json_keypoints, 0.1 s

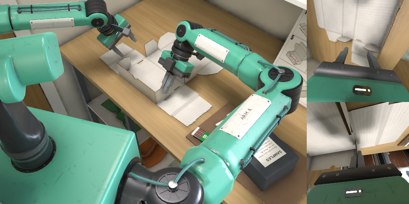R 565 -54 50, -52 29 -80, -49 -87 0, 2. L 686 127 104, 36 -21 -91, -79 45 -41, 62. Base. Camera -168 -353 909, 59 28 -76, 33 -94 -9
{"right": {"points": [627.1, -89.6, 146.0, 569.8, -44.7, 50.0, 559.2, -63.7, 49.9]}, "left": {"points": [642.9, 152.0, 213.2, 653.3, 145.0, 87.1, 717.9, 108.4, 120.8]}, "base": [0.0, 0.0, 0.000]}

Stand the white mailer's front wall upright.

{"right": {"points": [631.5, -92.8, 135.6, 572.3, -47.5, 41.0, 562.5, -64.9, 40.8]}, "left": {"points": [642.9, 151.6, 201.1, 653.1, 144.6, 75.0, 717.8, 108.0, 108.7]}}
